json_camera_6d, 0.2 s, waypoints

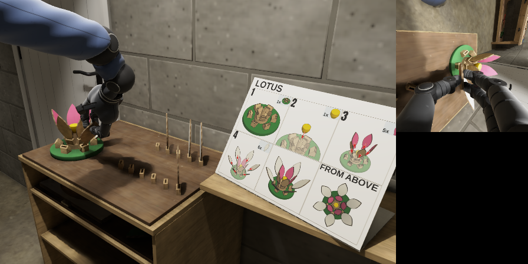R -326 -20 994, -49 43 75, -47 -86 19, 0, tips 0 -11 176, 15 9 178, -15 8 178. Base. Camera 511, 1 -92 -38
{"arm": {"position": [-0.326, -0.020, 0.994], "rotation": [-0.733, 0.258, -0.629, -0.467, -0.864, 0.189], "gripper": 0.000, "thumb": [0.000, -0.011, 0.176], "index": [0.015, 0.009, 0.178], "middle": [-0.015, 0.008, 0.178]}, "base": [0.000, 0.000, 0.000]}

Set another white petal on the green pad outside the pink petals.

{"arm": {"position": [-0.328, -0.018, 0.998], "rotation": [-0.732, 0.259, -0.630, -0.469, -0.863, 0.190], "gripper": 0.000, "thumb": [0.000, 0.013, 0.163], "index": [0.015, -0.010, 0.168], "middle": [-0.015, -0.012, 0.168]}, "base": [0.000, 0.000, 0.000]}
